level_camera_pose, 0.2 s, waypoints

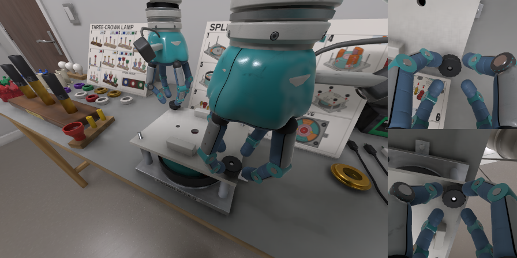R 53 136 112, 0 100 1, -85 0 -52, 34, tips 0 -23 123, 24 0 123, 0 24 123, -24 0 123. L -51 132 294, 0 100 -1, -83 0 -55, 35, tips 0 24 123, 24 0 123, 0 -24 123, -24 0 123. Base. Head 0 38. Camera 252, 0 62 78, 100 0 0
R513534278500600501415500448034t500500500i500500500m500500500r500500500 L487533324500600499417500445035t500500500i500500500m500500500r500500500 B500500500 E500500

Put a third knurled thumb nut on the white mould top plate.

R516531282500600500415500448034t500501500m500499500r501500500 L480526325500600499420500440035m500499500
